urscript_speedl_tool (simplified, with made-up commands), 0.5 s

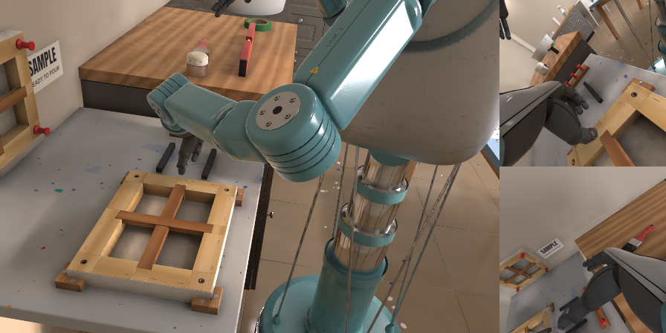R -20 232 1076, -44 49 -75, -65 41 64, 96, tips 15 -12 123, 21 106 124, 4 106 125. L -86 498 765, -12 99 4, -20 2 -98, 40, tips 15 -19 124, 24 -74 125, 6 -74 125. Base. Camera 579, 6 54 84, 99 -10 0

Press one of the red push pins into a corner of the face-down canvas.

right: speedl(in_tool([0.000, 0.000, 0.000, 0.00, 0.00, 0.00]), a=5)
right: rq_move(0)
right: set_thumb([0.000, 0.000, 0.000])
right: set_index([0.000, 0.000, 0.000])
right: set_middle([0.000, 0.000, 0.000])
left: speedl(in_tool([0.045, -0.227, -0.001, 0.05, -0.33, 0.21]), a=5)
left: rq_move(197)
left: set_thumb([0.001, -0.026, -0.004])
left: set_index([-0.002, 0.017, -0.002])
left: set_middle([0.000, 0.018, -0.002])
set_base([0.000, 0.000, 0.000])
